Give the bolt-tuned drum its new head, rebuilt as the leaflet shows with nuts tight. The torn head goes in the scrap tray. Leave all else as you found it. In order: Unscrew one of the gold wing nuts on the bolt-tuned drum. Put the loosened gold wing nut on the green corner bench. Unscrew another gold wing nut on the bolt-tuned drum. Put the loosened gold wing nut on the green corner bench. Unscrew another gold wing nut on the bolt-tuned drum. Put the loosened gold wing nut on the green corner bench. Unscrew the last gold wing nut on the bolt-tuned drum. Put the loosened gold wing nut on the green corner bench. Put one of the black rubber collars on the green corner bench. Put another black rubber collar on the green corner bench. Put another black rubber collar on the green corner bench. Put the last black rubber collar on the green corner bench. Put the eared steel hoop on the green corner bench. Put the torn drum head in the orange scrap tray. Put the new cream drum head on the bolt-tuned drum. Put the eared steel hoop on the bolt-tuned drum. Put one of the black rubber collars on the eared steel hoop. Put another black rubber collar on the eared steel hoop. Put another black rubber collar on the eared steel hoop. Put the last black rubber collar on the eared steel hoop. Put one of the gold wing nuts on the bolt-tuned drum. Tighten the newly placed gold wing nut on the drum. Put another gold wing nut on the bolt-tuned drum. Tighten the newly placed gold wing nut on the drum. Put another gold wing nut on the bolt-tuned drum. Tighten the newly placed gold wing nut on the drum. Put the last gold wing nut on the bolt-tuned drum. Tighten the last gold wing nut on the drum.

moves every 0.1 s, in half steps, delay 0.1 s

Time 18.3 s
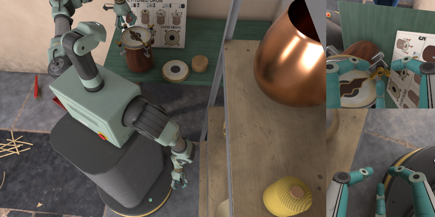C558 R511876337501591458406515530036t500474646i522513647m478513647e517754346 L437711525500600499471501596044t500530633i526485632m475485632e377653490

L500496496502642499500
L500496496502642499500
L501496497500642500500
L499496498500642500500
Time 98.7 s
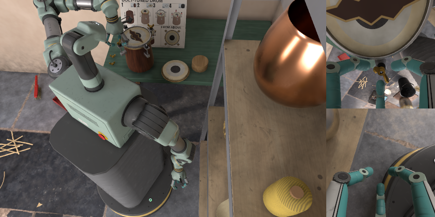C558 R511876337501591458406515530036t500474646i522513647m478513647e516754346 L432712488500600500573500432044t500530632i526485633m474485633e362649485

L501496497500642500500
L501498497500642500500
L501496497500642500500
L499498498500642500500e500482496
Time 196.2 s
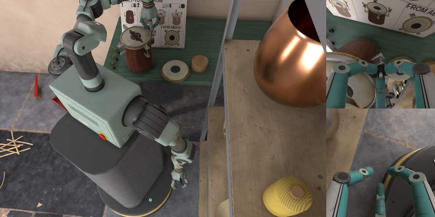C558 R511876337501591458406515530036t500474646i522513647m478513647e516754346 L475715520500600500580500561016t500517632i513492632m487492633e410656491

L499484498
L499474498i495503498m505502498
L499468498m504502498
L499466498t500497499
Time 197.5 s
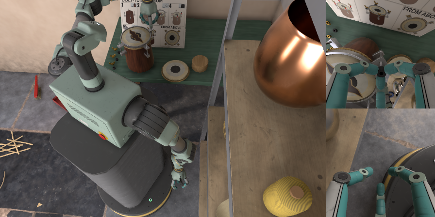C558 R511876337501591458406515530036t500474646i522513647m478513647e516754346 L475708520500600500580500561013t500516631i512493632m488494632e410652490

L455482517500490500500
L420480532500484500500
L396486541500480500500
L381490546500478500500
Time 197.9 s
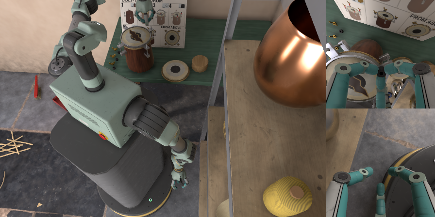C558 R511876337501591458406515530036t500474646i522513647m478513647e516754346 L464706524500600500575500567013t500516631i512493632m488494632e401650491

L376492550500478500500
L376494550500478500500
L376496550501478502500
L377504547501476502500i495504496
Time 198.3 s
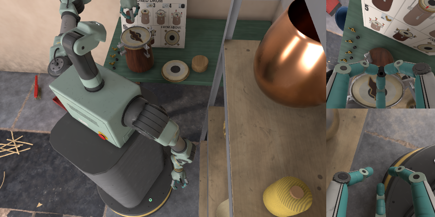C558 R511876337501591458406515530036t500474646i522513647m478513647e516754346 L442705533501600500565500576013t500516631i512493632m488494632e385650491

L379514547501476502500
L384536545500476500500
L394556541500478500500
L409580536500478500500
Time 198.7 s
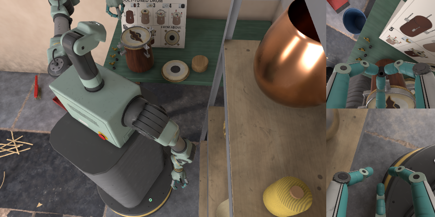C558 R511876337501591458406515530036t500474646i522513647m478513647e516754346 L421711542500600500553500585013t500517632i512494632m488494632e374654489

L426598530501478502500
L447614519501476502500
L464622511501476502500
L481626505500476500500
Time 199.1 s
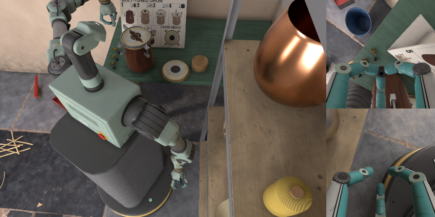C558 R511876337501591458406515530036t500474646i522513647m478513647e516754346 L410730546499600499541501591013t500517632i512494632m488494632e369665489

L490628502502478499500
L497628499502478499500
L500624496502478499500t500496498m504503498
L500610496500482500500
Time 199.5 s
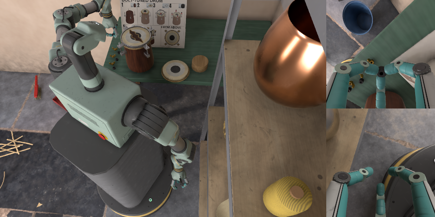C558 R511876337501591458406515530036t500474646i522513647m478513647e516754346 L409753547500600499528501596013t500517632i512494632m488494632e372677490

L500594496500486500500
L501570497
L499550498
L501524497
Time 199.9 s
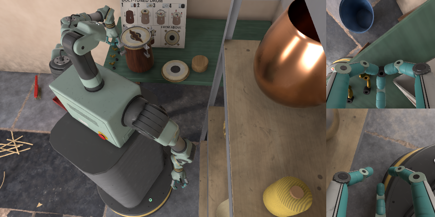C558 R511876337501591458406515530036t500474646i522513647m478513647e516754346 L409768547500600499522501597013t500516632i512494632m488494632e376685489

hold
L501498497502500499500
hold
hold
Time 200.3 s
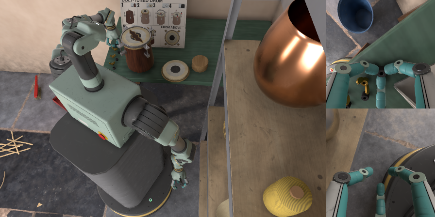C558 R511876337502591458406515530036t500474646i522513647m478513647e516754346 L409769547500600500522500597013t500516631i512494632m488494632e376686489

Lt500497499i497503498m503502498
Lt500499499i499501499m501501499
L499496498t500501500i501500500m499500500
Lt500502500i502499500m498499500
Lt500504500i503498500m497498500
Lt500504500i504498500m496498500
Lt500512501i511493500m489493500
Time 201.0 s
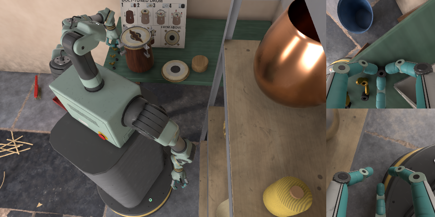C558 R511876337501591458406515530036t500474646i522513647m478513647e516754346 L409769547500600500522500597020t500520632i515492632m485492632e376686489

Lt500510501i511493500m489493500
Lt500507501
Lt500502500
L500490496t500501501i502499501
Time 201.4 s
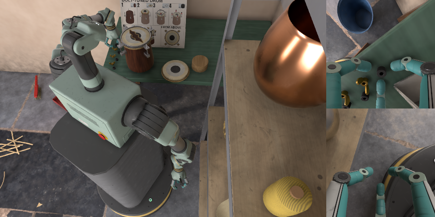C558 R511876337501591458406515530036t500474646i522513647m478513647e516754346 L409769547500600500522500597043t500530633i525485632m474486632e376686489

L500470496500498500500t500501500
L501444497500496500500t500499500
L501408497500490500500t500499499
L501384497500484500500
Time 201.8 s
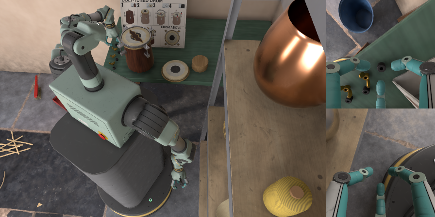C558 R511876337501591458406515530036t500474646i522513647m478513647e516754346 L409762547500600500520500598044t500530633i526485633m474486632e373682489

L500366496500480500500
L500360496500478500500
L504360492500478500500
L508360488500478500500
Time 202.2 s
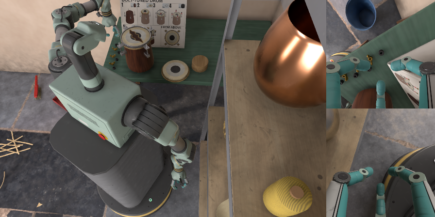C558 R511876337502591458406515530036t500474646i522513647m478513647e516754346 L409738547500600500507500600044t500530632i526485633m474485632e369670489

L518364479498480501500
L529368468498480501500
L545380454498478501500
L561392439500478500500
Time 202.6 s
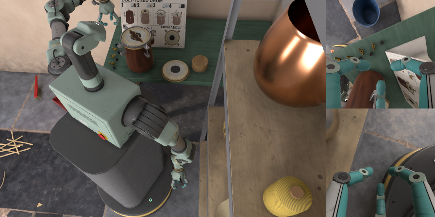C558 R511876337502591458406515530036t500474646i522513647m478513647e516754346 L414716542500600500494500600044t500530632i526485633m474485632e368659488

L575416426501478502500
L586436415500478500500
L593460406498478501500
L596476403498478501500
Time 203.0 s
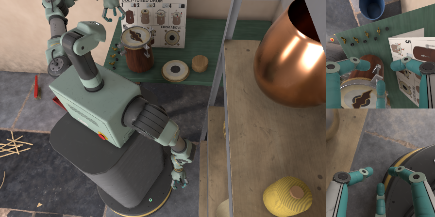C558 R511876337501591458406515530036t500474646i522513647m478513647e516754346 L428704529500600500481500598044t500530632i526485633m474485632e370653488

L598488402498480501500
L596494403500480500500
L589496412499482498500
L575498421499482498500
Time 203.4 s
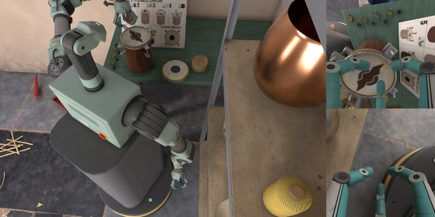C558 R511876337501591458406515530036t500474646i522513647m478513647e516754346 L445702513500600500469499595044t500530632i526485633m474485632e379653490

L559502440497486499500
L541508455498490501500
L523508475500494500500
L510504488
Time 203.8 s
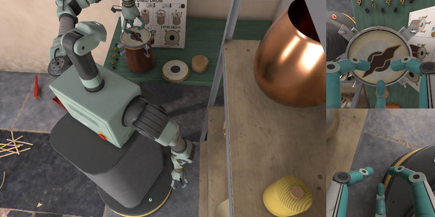C558 R511876337501591458406515530036t500474646i522513647m478513647e516754346 L453704504499600500462500593044t500530632i526485633m474485632e385654491

hold
hold
hold
Lt500504502i503498502m497498502
Lt500522509i519489510m481489510
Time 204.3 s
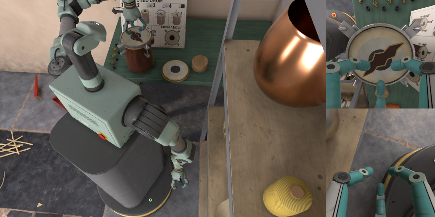C558 R511876337501591458406515530036t500474646i522513647m478513647e516754346 L454704504500600500462500592045t500530633i526485633m473485633e385654491

Lt500551508i545474509m455474510
Lt500563498i560465496m440465497
Lt500554488i551470486m449470486
Lt500531487
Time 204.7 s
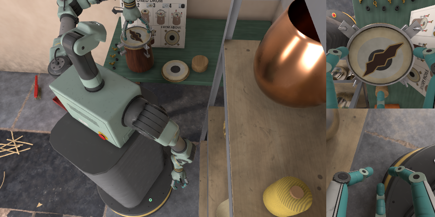C558 R511876337501591458406515530036t500474646i522513647m478513647e516754346 L454704504500600500462500593142t500594636i584451637m416452638e385654491

Lt500515491
hold
hold
L497518497498500501500t500496503i496503503m504502503
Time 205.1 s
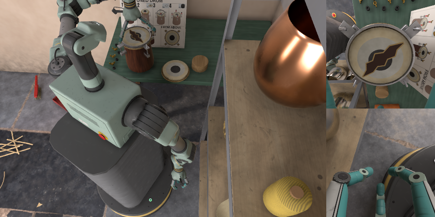C558 R511876337501591458406515530036t500474646i522513647m478513647e516754346 L454704504500600500462500593142t500609627i595445629m405445629e385654491

L497540497
L497558497m505502503
L499556498t500496503i497502501m504502502
L499538498i498501501m502501502
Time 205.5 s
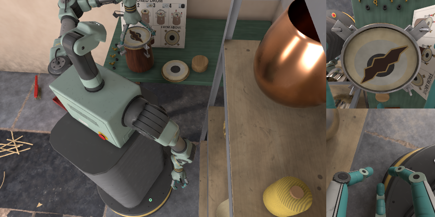C558 R511876337501591458406515530036t500474646i522513647m478513647e516754346 L453712504499600499462501593142t500604631i590448633m410448633e385659492

Lm501501501
Lt500498501i497501502m504502503
Lt500500501i499500500m501501500
Lt500498501i497502502m502501501
L499498498t500498502i497502502m502501501
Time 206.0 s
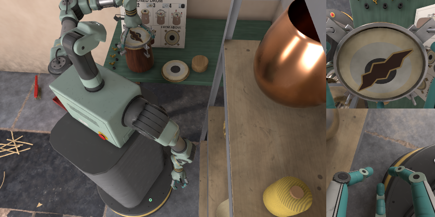C558 R511876337501591458406515530036t500474646i522513647m478513647e516754346 L453715504500600499462501592142t500601634i587450635m413450635e384661492

Lt500495504i496503504m504502503
Lt500497503i496503504m504502503
Lt500496504i496502504m504503504
Lt500496503i495503504m504503503
Lt500495504i494503504m504503504
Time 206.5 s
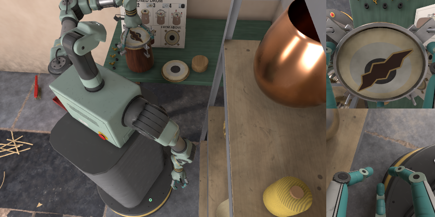C558 R511876337501591458406515530036t500474646i522513647m478513647e516754346 L453715504500600499462501593142t500596638i582452639m417452638e384661492

Lt500494504i498501501m501500500
Lt500499500i498501501m501500500
Lt500489504i483509507m516509507
Lt500478508i466519512m532519512
Lt500468509i453527510m545526511
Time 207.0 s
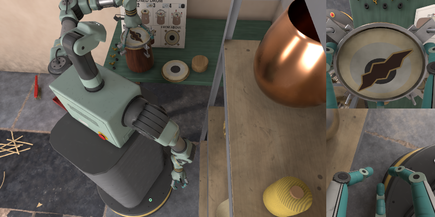C558 R511876337501591458406515530036t500474646i522513647m478513647e516754346 L453715504500600499462501593142t500591641i579455641m419454639e384661492

hold
hold
Lm545525510
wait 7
L499496498i454524509
L499492498
L499486498
L501478497
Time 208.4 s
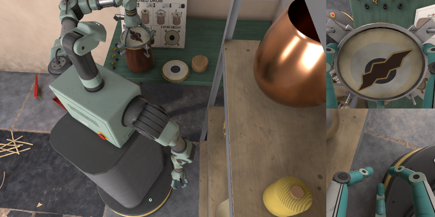C558 R511876337501591458406515530036t500474646i522513647m478513647e516754346 L453714504499600499462501593142t500590641i578455641m420454639e384661492

L501472497
L500470496
L499470496
L499470496
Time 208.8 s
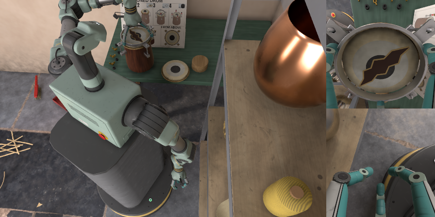C558 R511876337501591458406515530036t500474646i522513647m478513647e516754346 L453711504499600499462501592142t500590641i578455641m420454639e385658492

L499470498
L499472498
hold
hold
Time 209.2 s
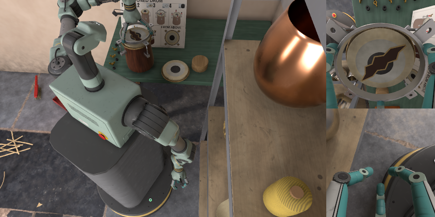C558 R511876337501591458406515530036t500474646i522513647m478513647e516754346 L453707504500600499462501592142t500590641i578455641m420454639e385656491

hold
hold
L499472509
L494450525501500497500t500471508i454524509m546525510
L490432555
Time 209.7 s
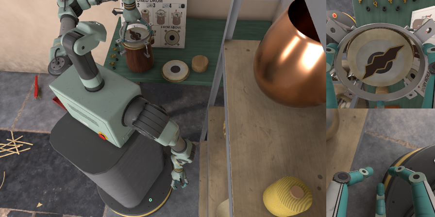C558 R511876337501591458406515530036t500474646i522513647m478513647e516754346 L453704506500600499462501593142t500590641i578455641m420454639e385654491

L483436576
L484458583
L486484571
L492498541
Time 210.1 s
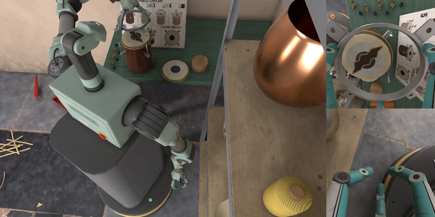C558 R511876337501591458406515530036t500474646i522513647m478513647e516754346 L450696519501600499462501593142t500590641i578455641m420454639e387649490

L495500517
hold
L499494496
hold
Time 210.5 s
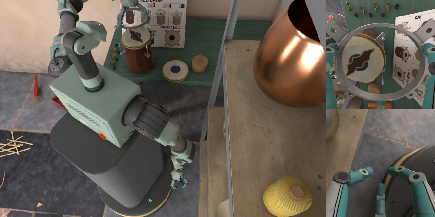C558 R511876337501591458406515530036t500474646i522513647m478513647e516754346 L450697522501600499462501593142t500590641i578455641m420454639e387649490

B500500499
B503502493
B508504481
Lt499471508i454523509m547525510 B515507467
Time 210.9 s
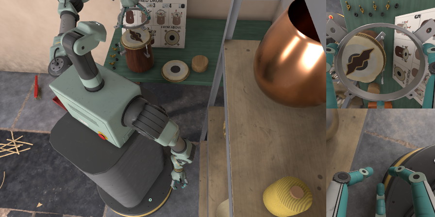C558 R510876336501591458406515532036t500474646i522513647m478513647e516754346 L453696522501600500464501593142t500590641i578455641m420454639e390649493

B520510453
B526512441
B530514431
B533515425
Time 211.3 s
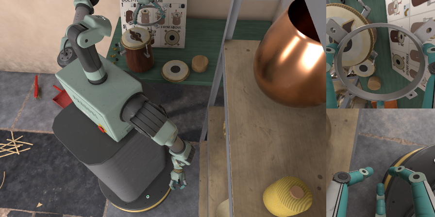C558 R507876336494591459412515546036t500474646i522513647m478513647e515754344 L479697529501600499479501598142t500590641i578455641m420454639e413649508

B535516420
B536515418
B535515419
B533515423
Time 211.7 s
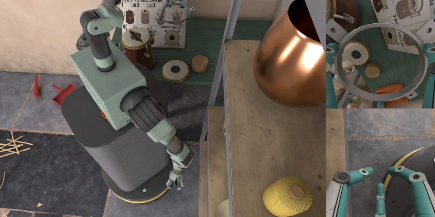C558 R503876335485591461425515564036t500474646i522513647m478513647e512754341 L519697529500600499501501600142t500590641i578454641m420454639e449649524

B531514430
B527512439
Lt499472508i453523509m548525510 B522510450
B516508462
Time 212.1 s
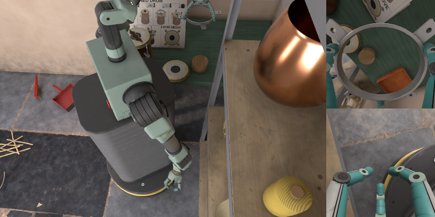C558 R499876335478591464437515576036t500474646i522513647m478513647e509754340 L549697524500600499518501598142t500590641i578454641m420454639e479649531

B510505477
hold
hold
hold
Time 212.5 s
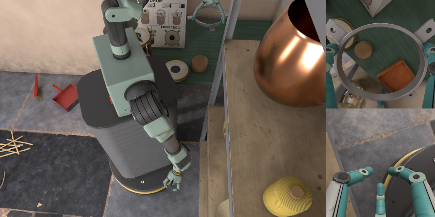C558 R498876335477591465440515579036t500474646i522513647m478513647e509754339 L556697521500600499522501597142t500590641i578454641m420453639e486649532

hold
hold
hold
hold
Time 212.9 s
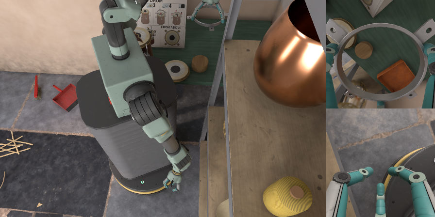C558 R498876335477591465440515579036t500474646i522513647m478513647e509754339 L556697521500600499522501597142t500590641i578454641m420453639e486649532

hold
L500516504t499473508i453522509m549525510
L507540512500502500500
L512576521500504500500
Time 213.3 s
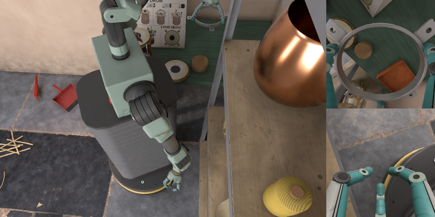C558 R498876335477591465440515579036t500474646i522513647m478513647e509754339 L556700522500600499523501597142t500590641i578454641m420453639e487651532

L514596527
L515612529500504500500
L514618531502504499500
L515618531502506499500
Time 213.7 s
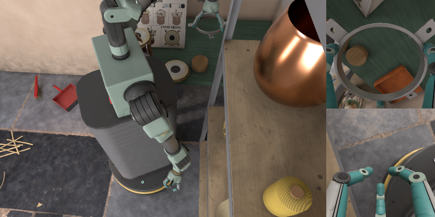C558 R498876335477591465440515579036t500474646i522513647m478513647e509754339 L559719528500600499525501597142t500590641i578454641m420453639e488662532

L515618531
L517618530500506500500t499473508m549526510
L515618531t499473508
L515616529502506499500t499473508
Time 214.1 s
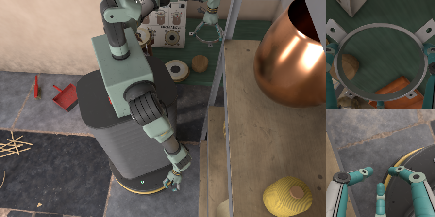C558 R498876335477591465440515579036t500474646i522513647m478513647e509754339 L562741533499600499528501596142t500590641i578454641m420453639e492674530

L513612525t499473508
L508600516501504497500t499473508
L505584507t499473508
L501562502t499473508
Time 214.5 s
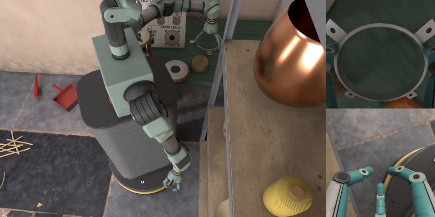C558 R498876335477591465440515579036t500474646i522513647m478513647e509754339 L564761537499600499531501595142t500590641i578454641m420453639e496685526

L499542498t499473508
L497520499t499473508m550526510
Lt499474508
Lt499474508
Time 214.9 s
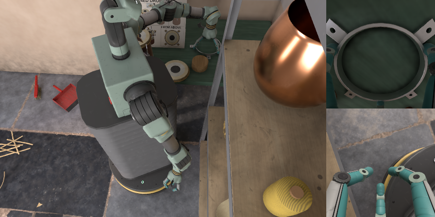C558 R498876335477591465440515579036t500474646i522513647m478513647e509754339 L564766537500600499531501595142t500590641i576455642m422450639e497688524

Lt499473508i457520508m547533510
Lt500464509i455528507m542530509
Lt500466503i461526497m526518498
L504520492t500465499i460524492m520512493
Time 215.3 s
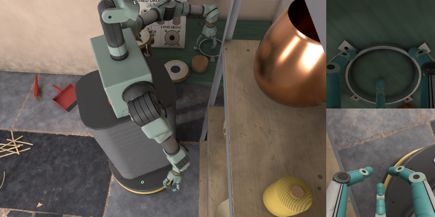C558 R498876335477591465440515579036t500474646i522513647m478513647e509754340 L563764538499600500530500595094t500568649i554468649m469482650e498687523

L503514490t500485500i480511499m505503497
L500500496t500518498i513493500m487492502
L497474499t500527499i527483504m482489505
L495454498t500518498i526483503m486491503
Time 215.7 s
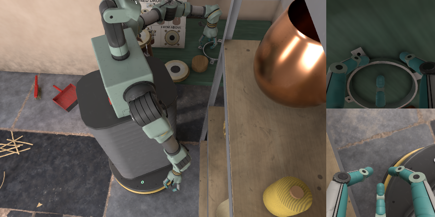C558 R498876335477591465440515579036t500474646i522513647m478513647e509754339 L565763537499600499531501595085t500565649i544474650m469481649e498687524

L494442500t500514496i517490499m489494499
L495438498t500524490i519490496m481490497
L496456500t500534483i524487491m471484497
L499474496t500528484i527485485m462478491
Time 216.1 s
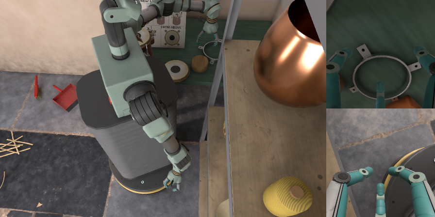C558 R498876335477591465440515579036t500474646i522513647m478513647e509754339 L564754537500600500531500595137t500591639i569460647m448470649e495681527

L499490498t500517489m463479485
Lt500511492
Li505498496
hold
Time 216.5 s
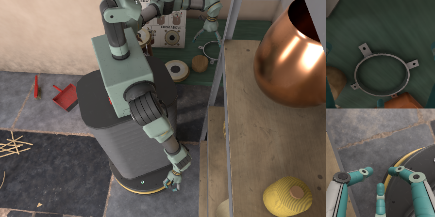C558 R498876335477591465440515579036t500474646i522513647m478513647e509754339 L564753537500600500531500595142t500608629i587449634m413450635e495681527

hold
L492476495t500499500
L481452490t500496503
L460426478t500494505
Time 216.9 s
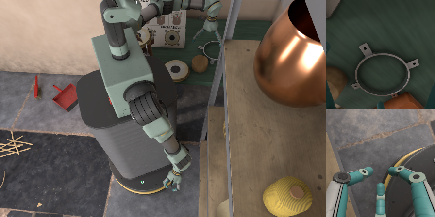C558 R498876335477591465440515579036t500474646i522513647m478513647e509754339 L563750537500600500531500595142t500608628i588449634m412449634e494679528

L438416470t500494505
L419414459
L411416456
L407418451
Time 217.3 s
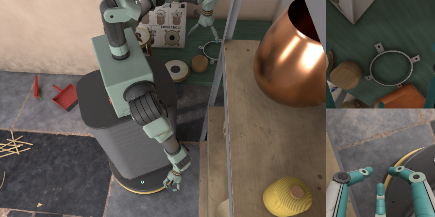C558 R498876335477591465440515579036t500474646i522513647m478513647e509754339 L551736531501600500531500595142t500602633i588449634m412449634e481671537

L405418452
L405418452
L405420452
L405420452499500503500
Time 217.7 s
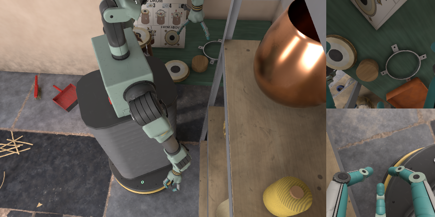C558 R498876335477591465440515579036t500474646i522513647m478513647e509754339 L535722523501600500531500595142t500602633i588449634m412449634e467664542

L405420452
L405418452
L407418451
L410420452
